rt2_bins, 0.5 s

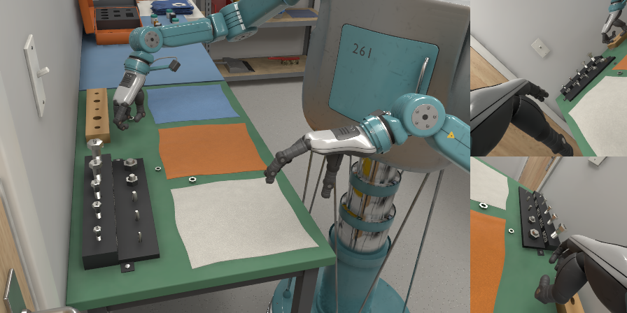R 366 -518 879, 0 0 -100, 97 24 0, 17, tips 17 25 106, 17 69 107, 6 43 74. L 407 10 983, 32 -27 -91, -69 59 -42, 96, tips 15 12 123, 21 -106 124, 4 -106 125. Base. Camera 971 323 1430, -66 -54 -53, -65 76 4

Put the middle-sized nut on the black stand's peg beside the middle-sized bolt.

0 92 76 126 128 127 109 212 127 128 128 128 129 129 128 128 128 128 128 128 128 128 128 0 128 128 128 128 128 128 128 128 128 128 128 128
